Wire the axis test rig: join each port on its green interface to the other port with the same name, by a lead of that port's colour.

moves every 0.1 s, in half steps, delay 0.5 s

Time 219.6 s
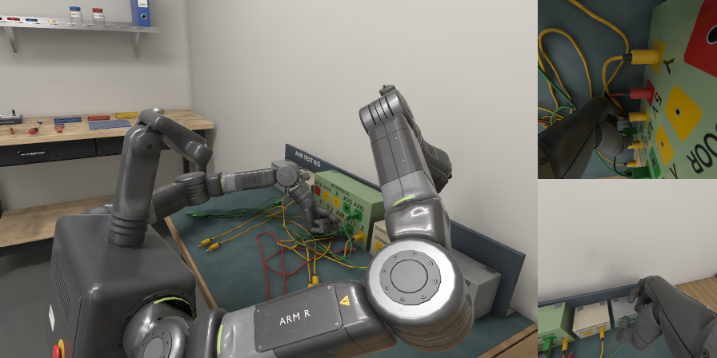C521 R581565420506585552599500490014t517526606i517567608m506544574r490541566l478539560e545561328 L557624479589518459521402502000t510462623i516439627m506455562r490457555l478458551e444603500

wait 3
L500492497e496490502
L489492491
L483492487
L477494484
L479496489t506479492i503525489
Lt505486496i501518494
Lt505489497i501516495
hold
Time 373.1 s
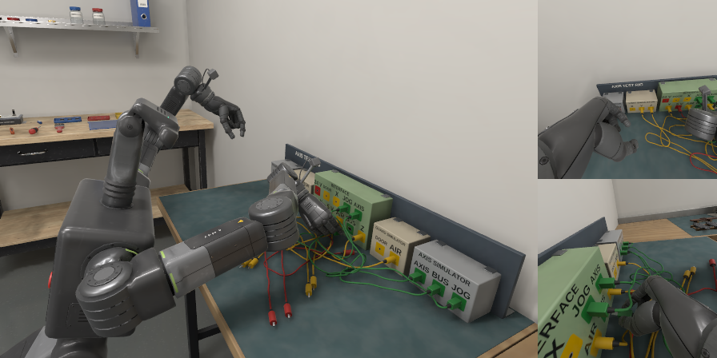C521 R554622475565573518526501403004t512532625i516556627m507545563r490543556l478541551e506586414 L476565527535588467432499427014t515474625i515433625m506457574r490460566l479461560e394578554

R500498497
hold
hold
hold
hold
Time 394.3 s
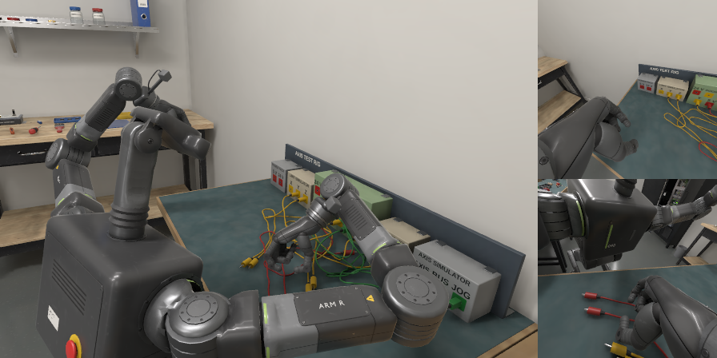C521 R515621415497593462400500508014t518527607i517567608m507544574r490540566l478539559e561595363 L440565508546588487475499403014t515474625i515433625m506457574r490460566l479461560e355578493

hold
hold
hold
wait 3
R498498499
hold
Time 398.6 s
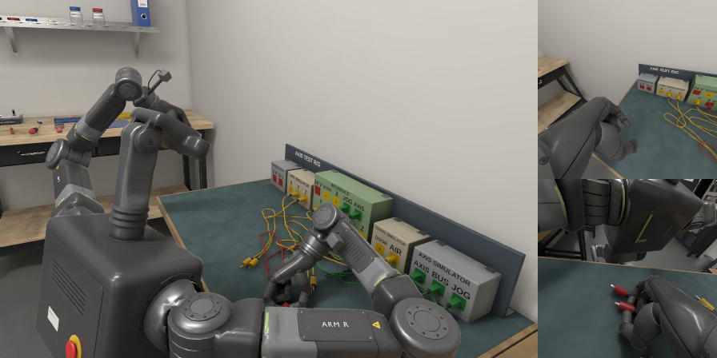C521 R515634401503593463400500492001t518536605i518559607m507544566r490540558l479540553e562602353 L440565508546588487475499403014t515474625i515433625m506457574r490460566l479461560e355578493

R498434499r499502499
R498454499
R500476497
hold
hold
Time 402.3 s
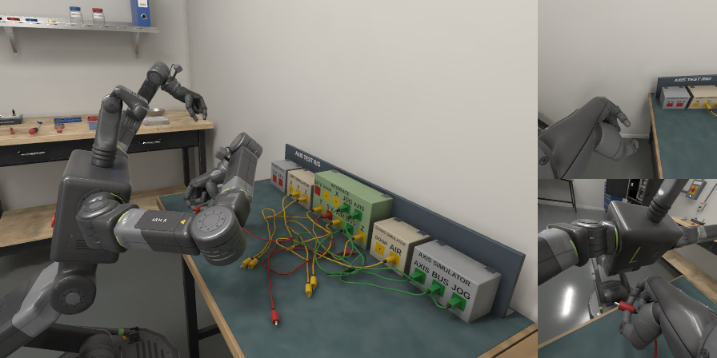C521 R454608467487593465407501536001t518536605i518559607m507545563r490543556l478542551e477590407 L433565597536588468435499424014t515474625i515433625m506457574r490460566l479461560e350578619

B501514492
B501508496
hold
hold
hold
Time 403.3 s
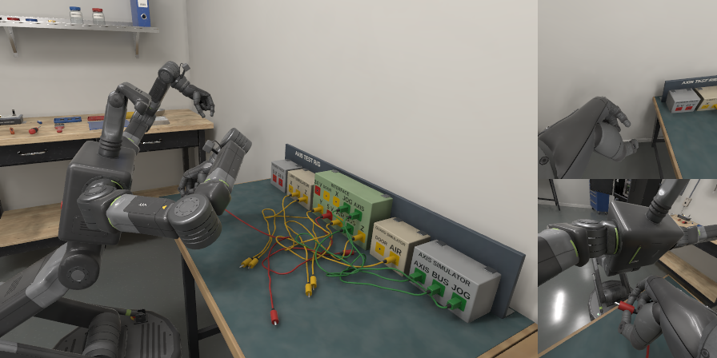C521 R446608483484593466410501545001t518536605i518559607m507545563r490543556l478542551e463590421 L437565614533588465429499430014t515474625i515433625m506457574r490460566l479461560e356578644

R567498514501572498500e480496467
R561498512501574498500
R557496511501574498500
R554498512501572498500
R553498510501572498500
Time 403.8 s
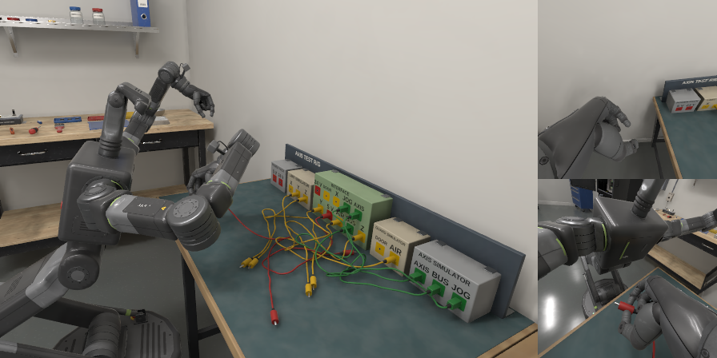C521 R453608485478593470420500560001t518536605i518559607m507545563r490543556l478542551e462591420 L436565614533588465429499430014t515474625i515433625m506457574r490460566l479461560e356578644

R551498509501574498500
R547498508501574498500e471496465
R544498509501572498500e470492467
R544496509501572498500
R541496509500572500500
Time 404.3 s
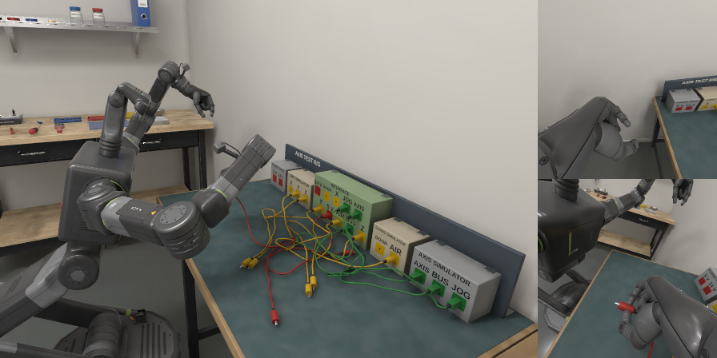C521 R466607489465593486464500593001t518536605i518559607m507545563r490543556l478542551e457591412 L436565614533588465429499430014t515474625i515433625m506457574r490460566l479461560e356578644

R541498509500574500500
R541498509498574499500
R540496511500574497500
R538498509500574500500e494482495
R539498512501574498500
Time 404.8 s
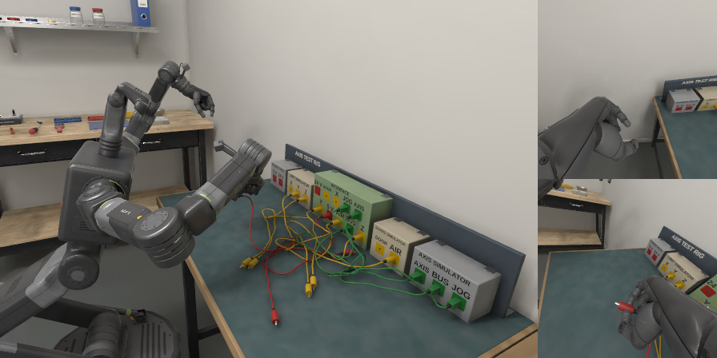C521 R479608492464593509524500597001t518536605i518559607m507545563r490543556l478542551e450590404 L436565614533588465429499430014t515474625i515433625m506457574r490460566l479461560e356578644

R540498511500574500500
R540496513500574500500
R540496513500574500500
R542496515500574500500e530464546
R542498515500574500500e534462557
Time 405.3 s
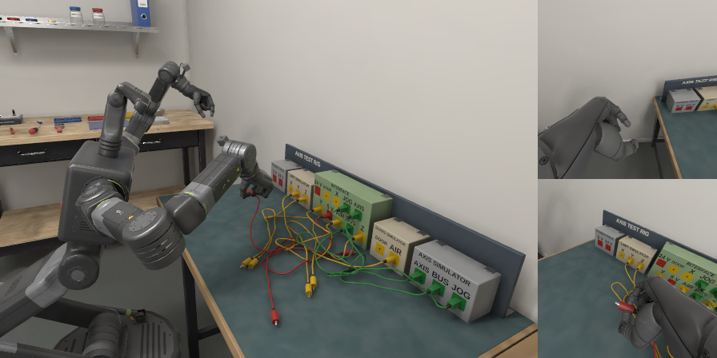C521 R491607495478593529580500560001t518536605i518559607m507545563r490543556l478542551e447588401 L437565614533588465429499430014t515474625i515433625m506457574r490460566l479461560e356578644

R545498514498576499500e539460571
R546498515498574499500e542464583
R549496518500574500500e541462595
R551500519500574500500e538470598
R554504522500574500500e537476609
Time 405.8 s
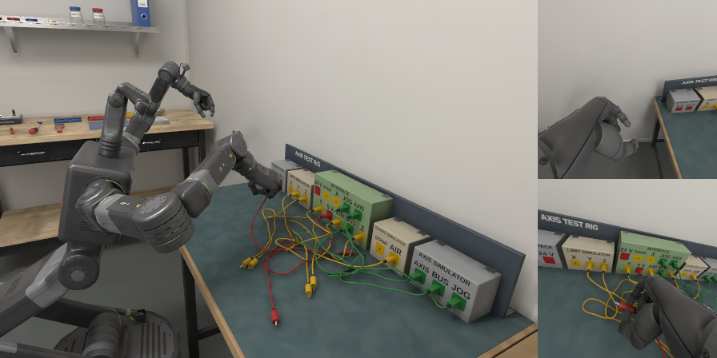C521 R502607499498593537600501503001t518536605i518559607m507545563r490543556l478542551e452582407 L437565614533588465429499430014t515474625i515433625m506457574r490460566l479461560e356578644

R559508525498574499500e534484617
R562514530500568500500e530496622
R564518532498560499500e524504622
R553522526501538498500
R541518519
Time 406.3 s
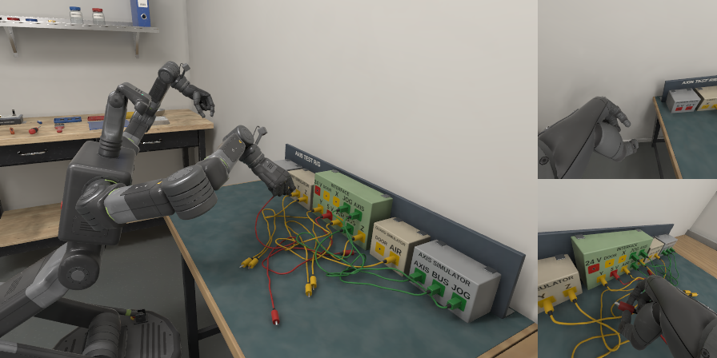C521 R515607503520593531583501444001t518536605i518559607m507545563r490543556l478542551e461573427 L436565614533588465429499430014t515474625i515433625m506457574r490460566l479461560e356578644

R522508507501502498500
hold
hold
R498498499
hold
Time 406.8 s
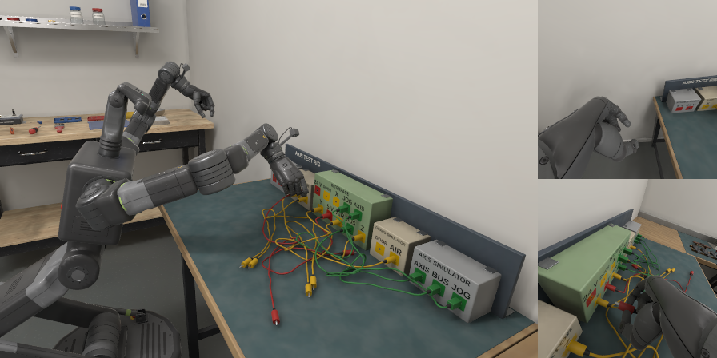C521 R530611510532593516545500410001t518536605i518559607m507545563r490543556l478542551e468572454 L437565614533588465429499430014t515474625i515433625m506457574r490460566l479461560e356578644

hold
hold
hold
hold
hold
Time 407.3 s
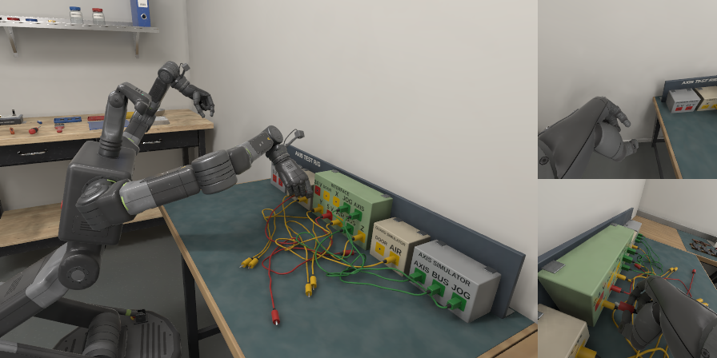C521 R533613511533593516544500410001t518536605i518559607m507545563r490543556l478542551e468573457 L436565614533588465429499430014t515474625i515433625m506457574r490460566l479461560e356578644

hold
hold
R498498496
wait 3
R506498505
R516498512499500502500
R519498517
R518498516499500502500
R514496511
R512496507
R512498504
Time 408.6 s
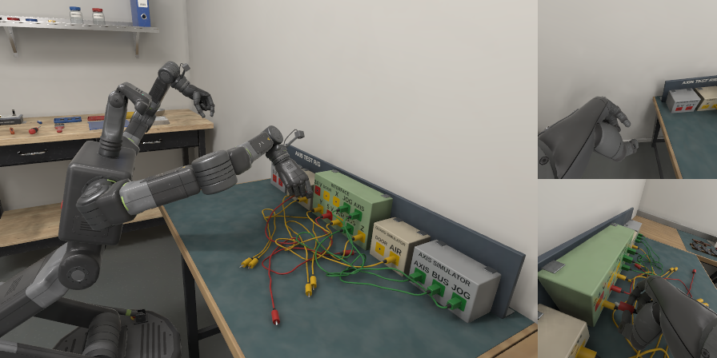C521 R533613511533593516544500410001t518536605i518559607m507545563r490543556l478542551e468574457 L436565614533588465429499430014t515474625i515433625m506457574r490460566l479461560e356578644

R512498504
hold
R504498501
hold
hold
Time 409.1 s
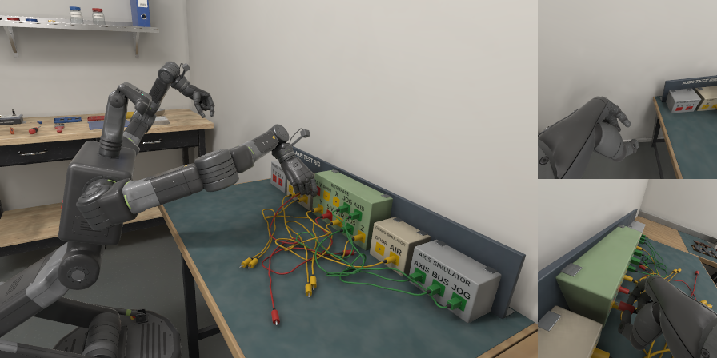C521 R538612515532594515544500410001t518536605i518559607m507545563r490543556l478542551e469575464 L436565614533588465429499430014t515474625i515433625m506457574r490460566l479461560e356578644

hold
hold
hold
R505500504500502500500t504520488i505480487
R507500508500504500500t504522486i505478485
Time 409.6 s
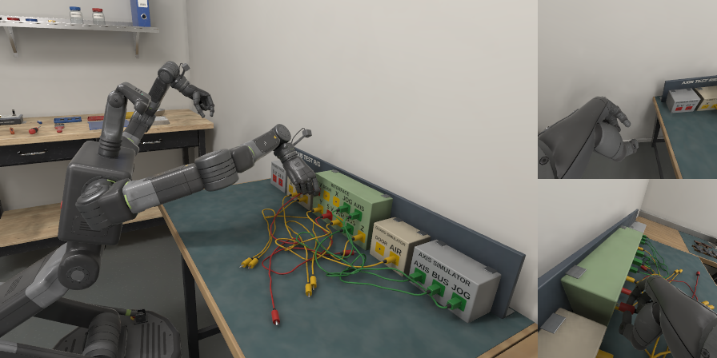C521 R539612515532594515544500410001t517535605i518559607m507545563r490543556l478542551e469575466 L436565614533588465429499430014t515474625i515433625m506457574r490460566l479461560e356578644

R510500510t504523485i505477484
R511500511
R515500514t505522486
R515500514
R510500510
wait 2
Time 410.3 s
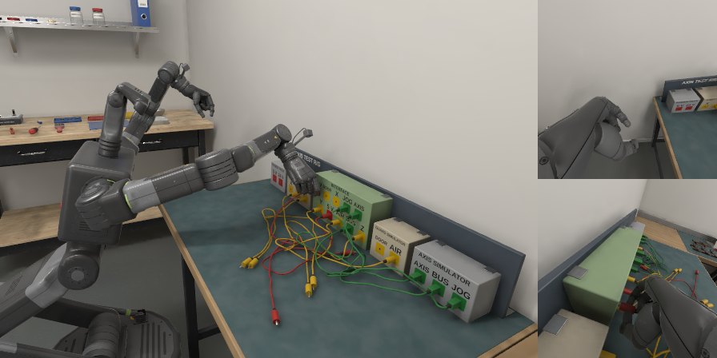C521 R540613516532594514542500409001t516536605i518559607m507545563r490543556l478542551e469576468 L436565614533588465429499430014t515474625i515433625m506457574r490460566l479461560e356578644

hold
hold
hold
hold
R503498502
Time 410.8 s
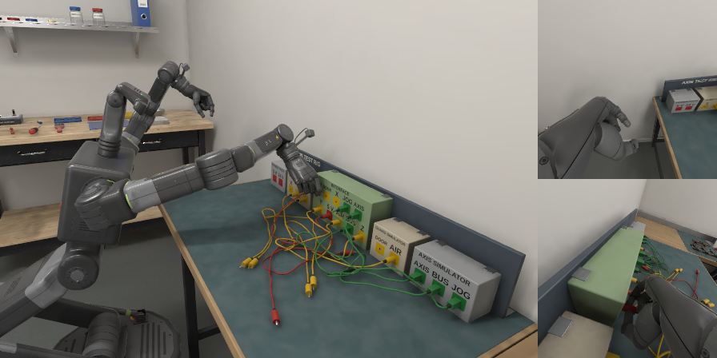C521 R541613517532594514541500409000t515537604i518559607m507545563r490543556l478542551e468576470 L436565613533588465429499430014t515474625i515433625m506457574r490460566l479461560e356578644

R500498497t505517490i504482489
R500498497t501506497i501493497
R500496497t499500500i500500501
Rt500499500i500501500
Rt500498500i500501499
R498498496t500498500i500501499
R495496496t500496501i500502499
R490484493t500496501i500503500
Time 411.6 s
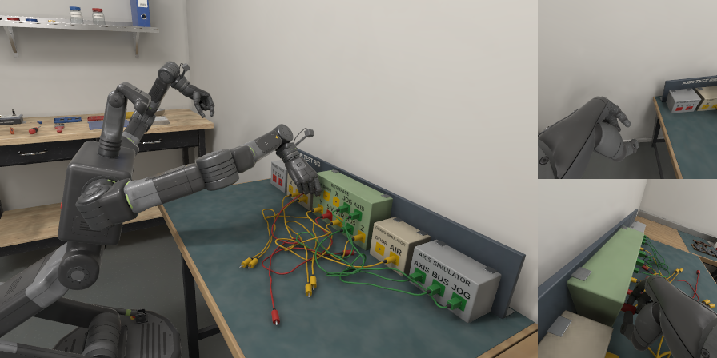C521 R541613517532593515542500409001t515536605i518559607m507545563r490543556l478542551e469576469 L436565614533588465429499430014t515474625i515433625m506457574r490460566l479461560e356578644

R481472488t501497500m500500501
R467462480t501496500i499503500m500499505r500499502l500500503e492472471
R454462475t502497500m500498507r500498506l500499503
R450466469t502498501m500499507r500499504l501498506
R454476475t502499501m500500506r500499506l501499503
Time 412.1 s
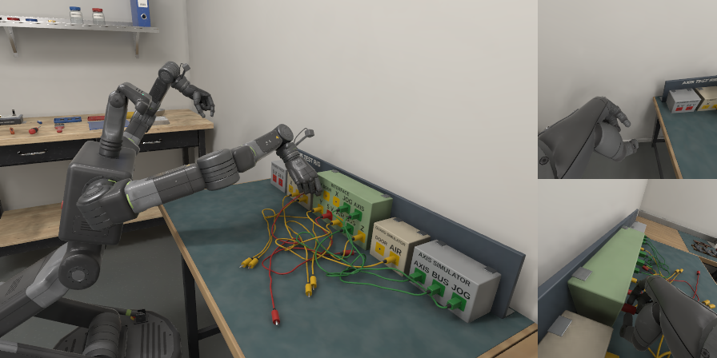C521 R541613517532594515542500409007t514532605i518563607m507545563r490543556l478542551e469576469 L437565614533588465429499430014t515474625i515433625m506457574r490460566l479461560e356578644

R472486484r500499505
Rm499500503r500498503l500500502
Rr500500502
hold
Rl501500501
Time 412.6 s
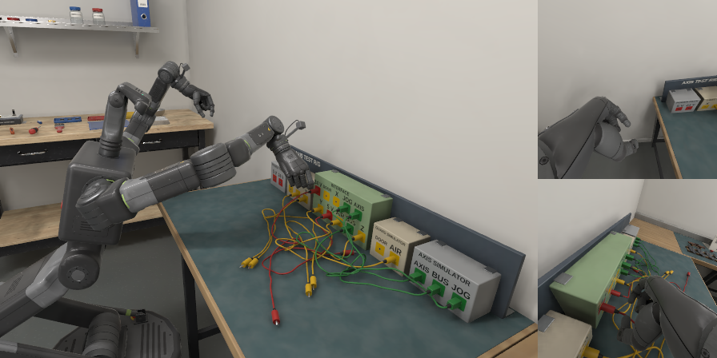C521 R532605512532593515542500409012t516527606i517566607m507543570r490541561l478540556e467570461 L436565614533588465429499430014t515474625i515433625m506457574r490460566l479461560e356578644

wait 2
R477490484l500499501e489478481
R455478470e475452463
R432456445501494498500e453426426
R418440426502486497500e444432399
R412430412504476495500e441456374
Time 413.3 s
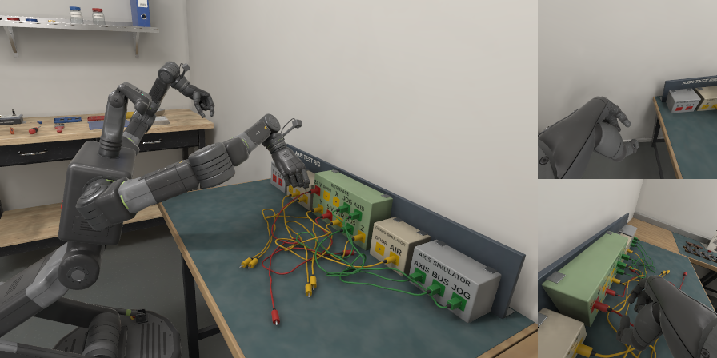C521 R530604511532594514542500409013t517527606i517567607m506543574r490540566l479540559e467569458 L436565614533588465429499430014t515474625i515433625m506457574r490460566l479461560e356578644

R411426409505470494500e440482365
R415426407506468495500e441506366
R415422407506466495500e441524371
R415422407506466495500e438534381
R418424409505468494500e437538396
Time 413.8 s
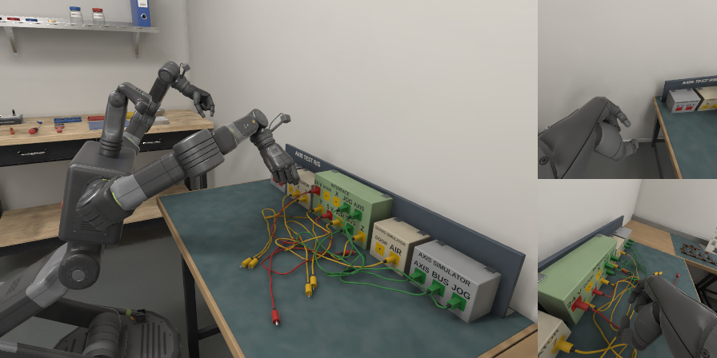C521 R519597502533593516546499411013t517527606i517567607m506543574r490541566l478539559e459558445 L436565614533588465429499430014t515474625i515433625m506457574r490460566l479461560e356578644

R427432421505474494500e450540421
R439442432504480495500e466540443
R453456449503486500500e480530464
R467466462502492501500e487520477
R479480479500496500500e495508491
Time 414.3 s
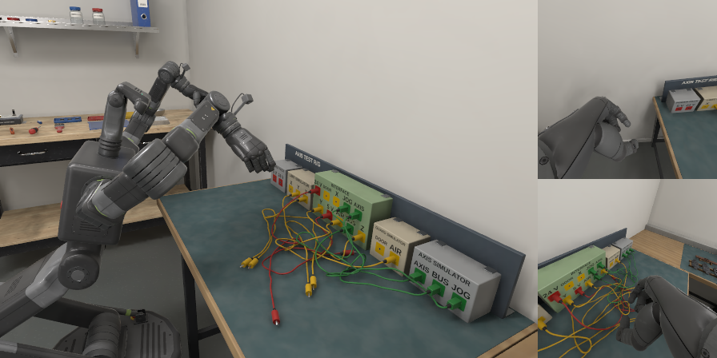C521 R498579481532590530568500426013t517527606i517567607m506543574r490541566l478539559e444559413 L436565614533588465429499430014t515474625i515433625m506457574r490460566l479461560e356578644

hold
hold
hold
hold
hold
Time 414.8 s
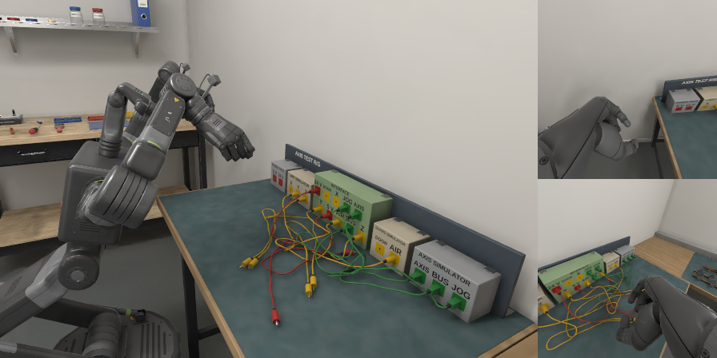C521 R484566466529588538578501438013t517527606i517567607m506543574r490541566l478539559e435567399 L437565614533588465429499430014t515474625i515433625m506457574r490460566l479461560e356578644

hold
R497498500
hold
hold
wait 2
B500495499
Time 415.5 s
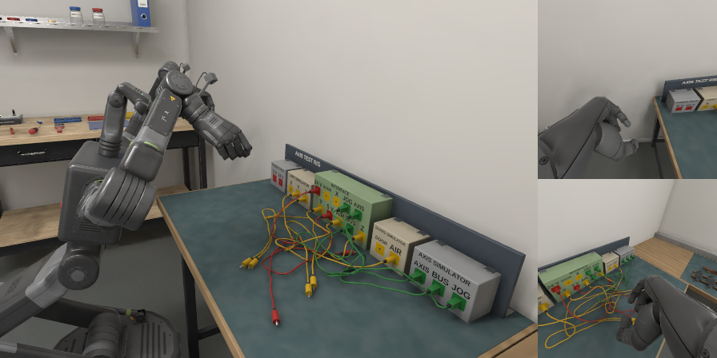C521 R483565465530588538579500438013t517527606i517567607m506543574r490541566l478539559e435568399 L436565614533588465429499430014t515474625i515433625m506457574r490460566l479461560e356578644

B501487497
B501477495
B501467492
B501457490
B502449488
B502443487
B502437485
B501434484
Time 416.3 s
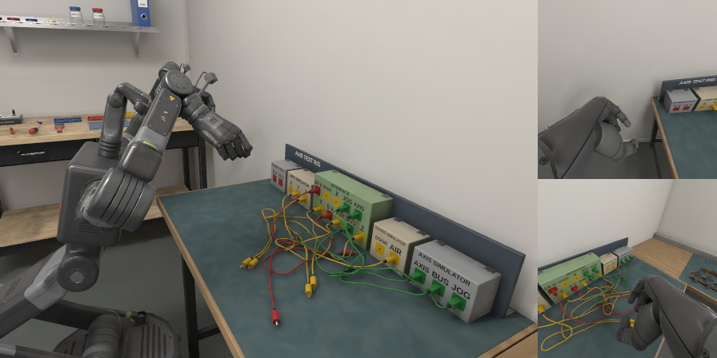C521 R484565461530588537578500438013t517527606i517567607m506543574r490541566l478539559e436568394 L439565610533588465428499430014t515474625i515433625m506457574r490460566l479461560e358578640

B501430483
B502427483
B502426483
B502427483
B502428483
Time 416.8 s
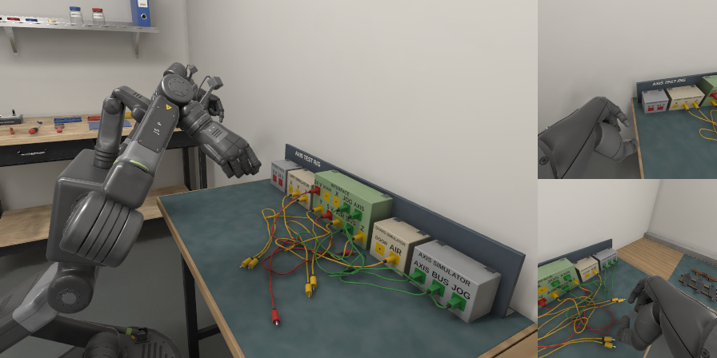C521 R491565430531588536576500434013t517527606i517567607m506543574r490541566l478539559e440568366 L452565580531588464425499434014t515474625i515433625m506457574r490460566l479461560e373578615

B502432484
B501436485
B501443486
B501449488
B502458490
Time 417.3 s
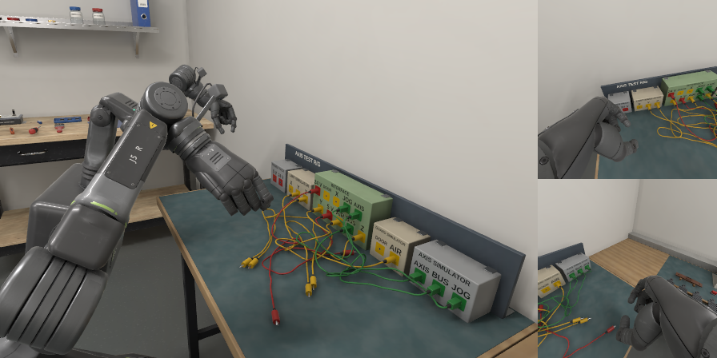C521 R497565386533588534571500430013t517527606i517567607m506543574r490541566l478539559e443567326 L468565539529588462421499438014t515474625i515433625m506457574r490460566l479461560e391578578

B501467492
B501475494
B501485496
hold
hold
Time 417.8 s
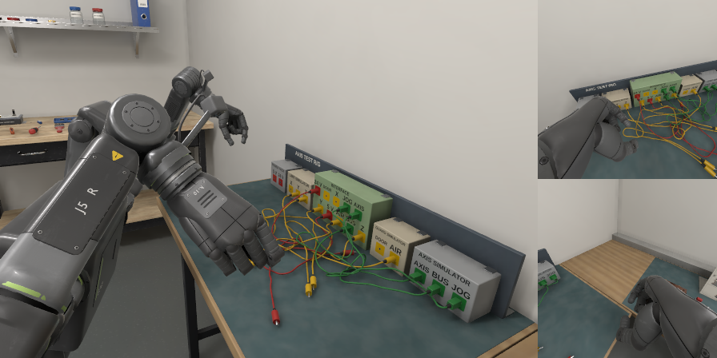C521 R501565348535588533568500426013t517527606i517567607m506543574r490541566l478539559e443567291 L479565502527588461418500443014t515474625i515433625m506457574r490460566l479461560e405578546

hold
hold
hold
hold
hold
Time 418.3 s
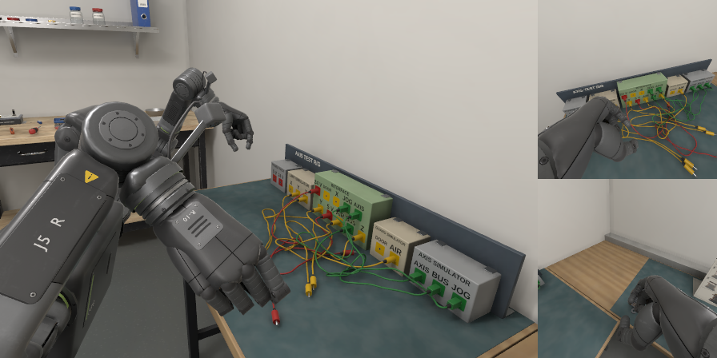C521 R502565335536588532566500425013t517527606i517567607m506543574r490541566l478539559e443567279 L483565489526588460417500444014t515474625i515433625m506457574r490460566l479461560e409579535

hold
hold
Lt500502500i499497501
Lt500511502i499486502
Lt500525501i499473501
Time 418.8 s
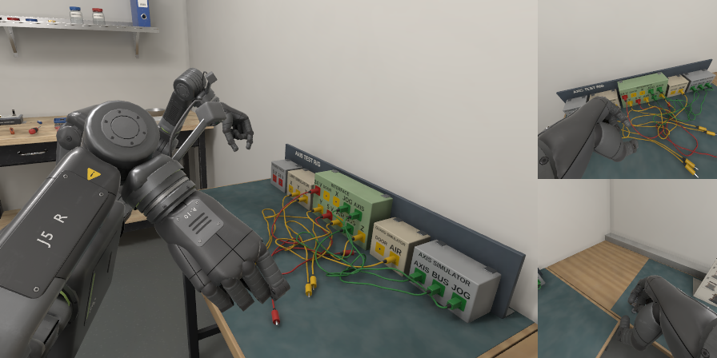C521 R502565336536588532566500425013t517527606i517567607m506543574r490541566l478539559e443567279 L483565490526588460417499444014t515474625i515433625m506457574r490460566l479461560e409578535

Lt500532499i500469498
Lt500527497i501476496
hold
hold
hold
hold
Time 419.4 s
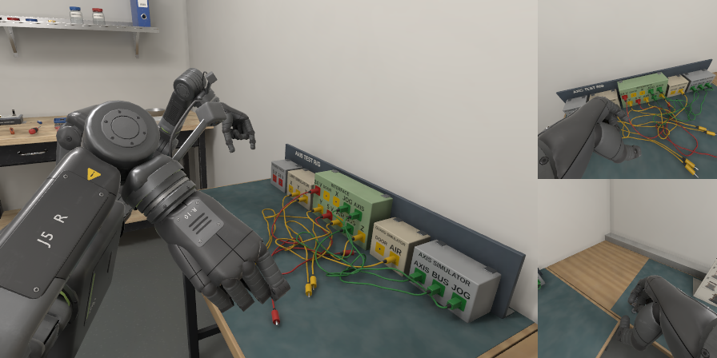C521 R502565336536588532566500425013t517527606i517567607m506543574r490541566l478539559e443567279 L483565490526588460417499444042t515491626i514412627m506457574r490460566l479461560e409578535

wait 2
L503510480500502500500t500493501i500509502
L509522459500504500500t500487501i500515502
L518540431502508501500t500486500i500516497
L523550414503510502500t500488495i500512492
L527558400504514501500t500489488i500511484
L528562395504516501500t501489484i501511486e546484483
